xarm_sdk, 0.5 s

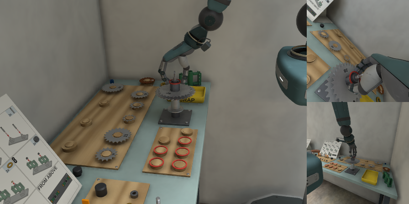R 478 1 144, 1 -3 -100, 100 2 1, 37, tips 15 19 124, 24 72 125, 6 72 125. Base. Camera 317 952 533, 22 -87 -44, -97 -22 -5
arm.set_servo_cartesian([478.4, 1.0, 143.7, 179.3, 2.0, 90.9])
arm.set_gripper_position(330)
arm.move_thumb(14.7, 19.4, 124.4)
arm.move_index(23.6, 71.7, 125.4)
arm.move_middle(6.4, 71.8, 125.4)
base.move(0.0, 0.0, 0.0)

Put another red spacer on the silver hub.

arm.set_servo_cartesian([478.7, 0.9, 140.9, 179.3, 2.1, 90.9])
arm.set_gripper_position(198)
arm.move_thumb(14.8, 22.6, 124.4)
arm.move_index(23.4, 71.1, 125.1)
arm.move_middle(6.4, 69.3, 124.8)
base.move(-0.2, 0.0, 0.0)
